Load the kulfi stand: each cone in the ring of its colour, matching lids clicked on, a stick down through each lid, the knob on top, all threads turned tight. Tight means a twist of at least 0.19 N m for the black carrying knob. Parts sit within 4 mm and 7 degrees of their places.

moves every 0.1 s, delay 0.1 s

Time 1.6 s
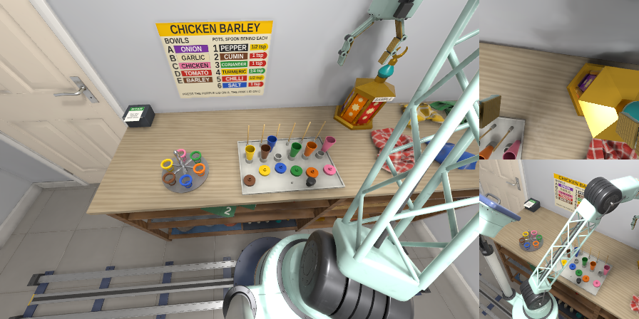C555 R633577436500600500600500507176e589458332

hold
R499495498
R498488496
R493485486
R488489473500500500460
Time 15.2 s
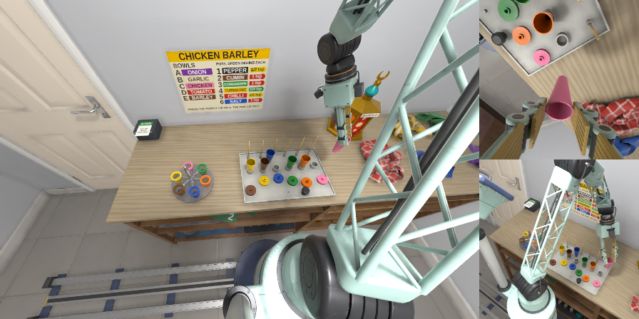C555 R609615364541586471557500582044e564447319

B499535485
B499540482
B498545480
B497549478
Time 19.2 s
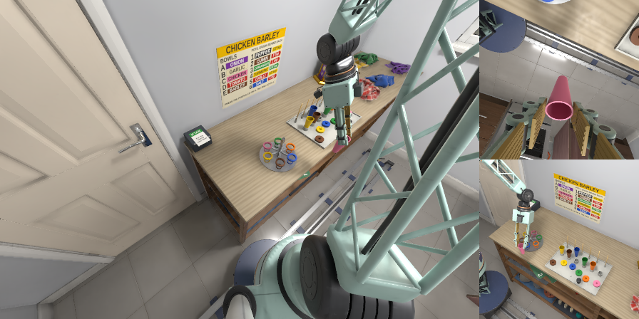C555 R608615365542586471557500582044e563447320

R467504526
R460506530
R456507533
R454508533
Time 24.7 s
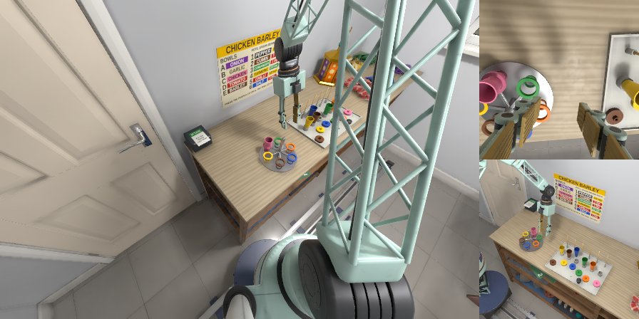C555 R570639415522596482588489547064e552469352

R538499524509516503500
R538499523508516504500
R538499524508516504500
R539501523508516504500
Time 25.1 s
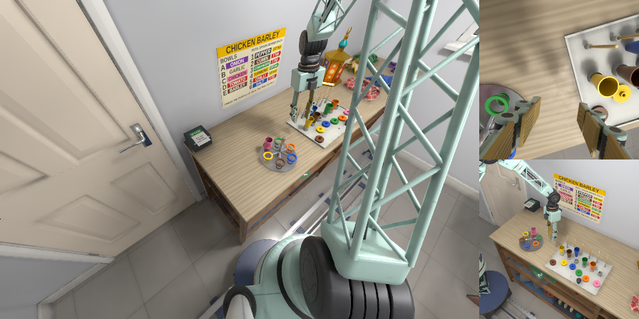C555 R586638425513599489597490523064e566470353

R537501523508516505500
R534503521507514505500
R528504517505512504500
R518506512504509502500
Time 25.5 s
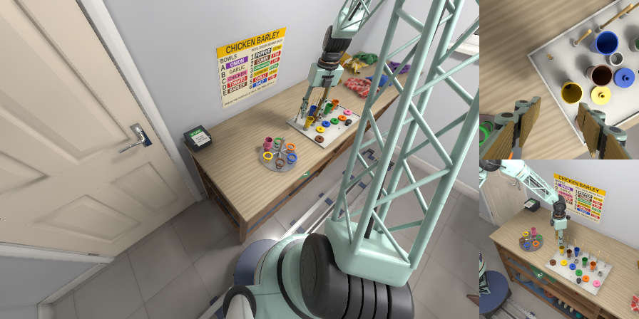C555 R602638435503600496600497499064e579473354

R511506507503506501500
hold
R501502501
R499500500
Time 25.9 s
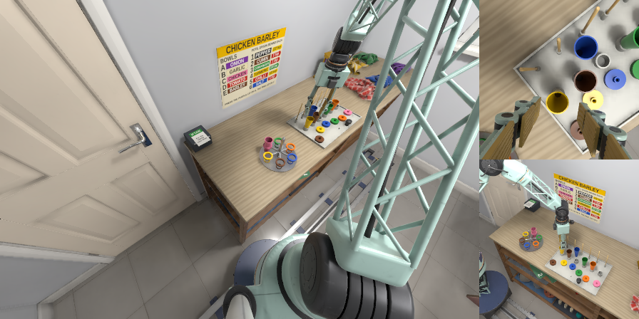C555 R608640438499600499599500489064e584476355

hold
R499501500
R498508500
R497516500
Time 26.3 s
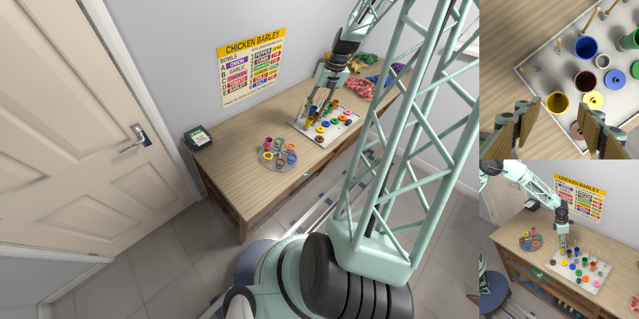C555 R608641438500600500599500489064e584476356

R498523500
R499524500
R500520500
R500513500
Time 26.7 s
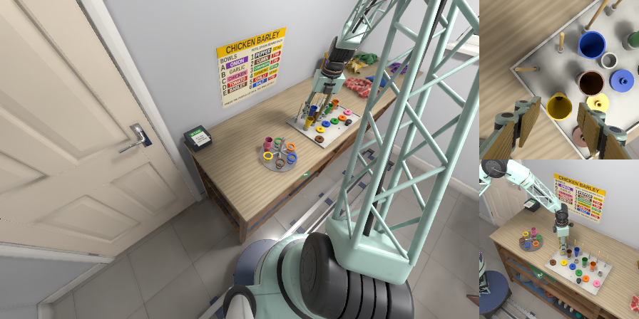C555 R607649438500600499599500489064e585480360

R500505500501500500500
hold
hold
R500500500500500500475
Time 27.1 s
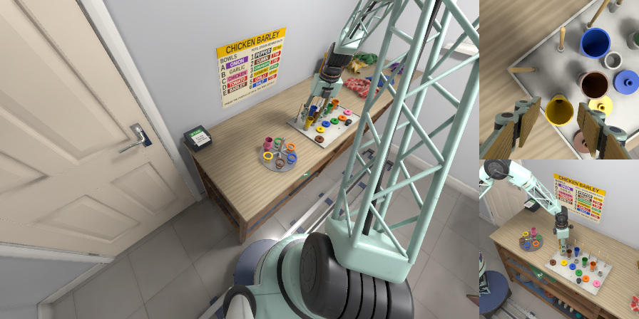C555 R607653438500600500599500489064e585482361

hold
R500500500
hold
hold
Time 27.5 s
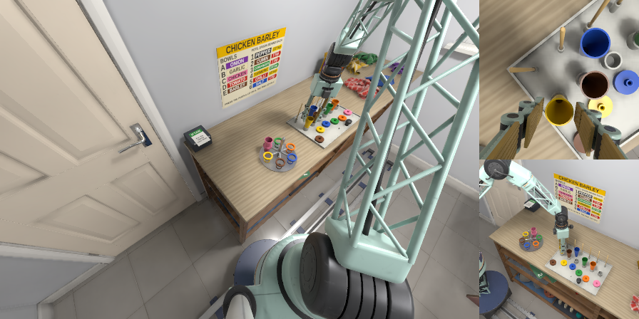C555 R607653438500600500599500489047e585482361

hold
R500500500500500500492
hold
hold
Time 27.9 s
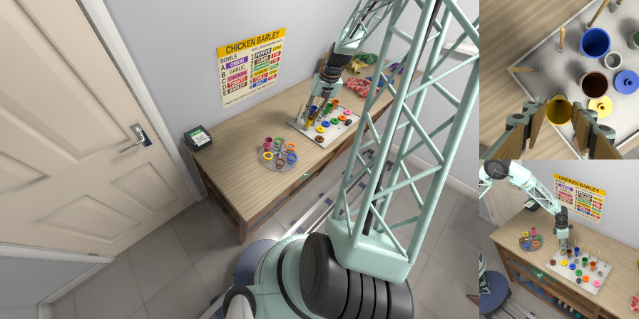C555 R607653438500600500599500489043e585481361

R500491500
R499482499
R496470496
R492466493
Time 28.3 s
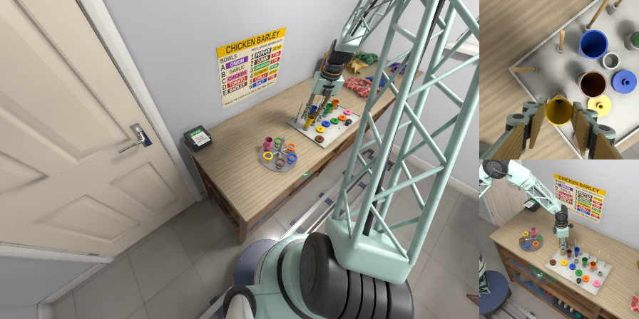C555 R607649438500600500599500489043e584479359

R482465484
R471470474
R464476468
R462481466
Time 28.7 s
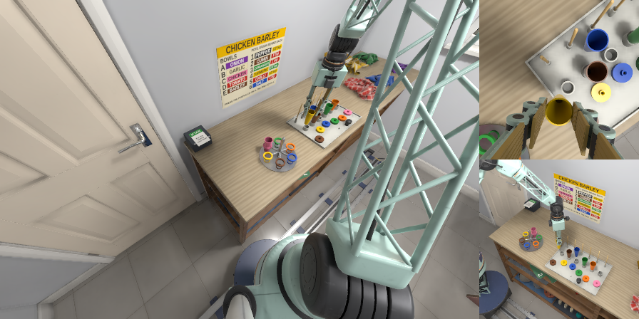C555 R599635432501600501599500489043e578468348

R461485466
R460487466
R459488467
R458490468
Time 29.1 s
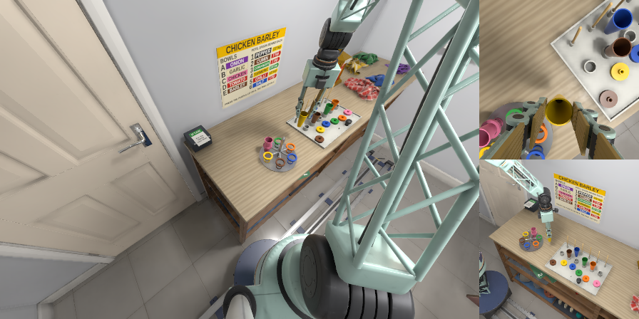C555 R583628417501600502599499489043e568457336

R456492469
R455493470
R454494471
R454496472
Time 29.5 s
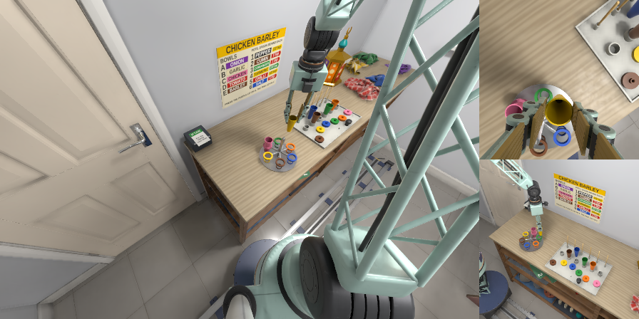C555 R564624404502600502599499489043e558450325

R455499470
R458502467
R466509463
R476515462
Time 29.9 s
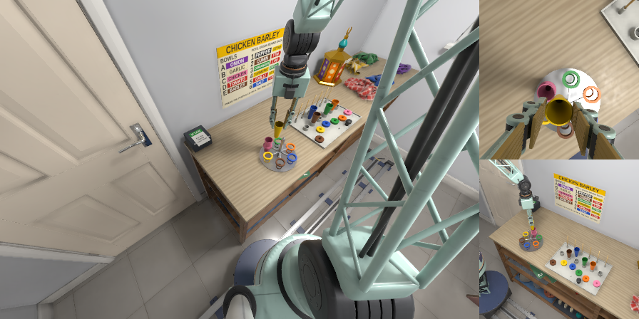C555 R545623390502600501599498489043e548445317

R487521470
R494523480
R499521490
R500514496
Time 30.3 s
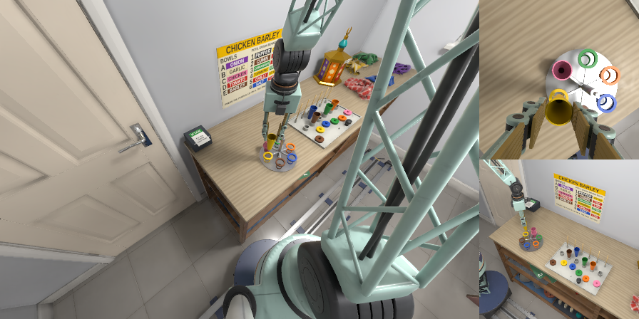C555 R538631377501600501599499489043e545445316

R500507499
hold
hold
hold
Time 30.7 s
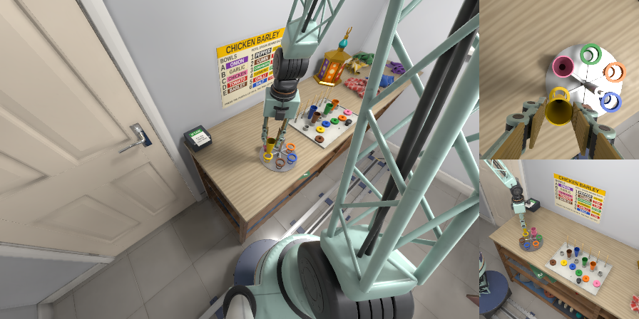C555 R538635376500600500599500489043e545447320

R500508500
R500518500
R500527500
R500530499
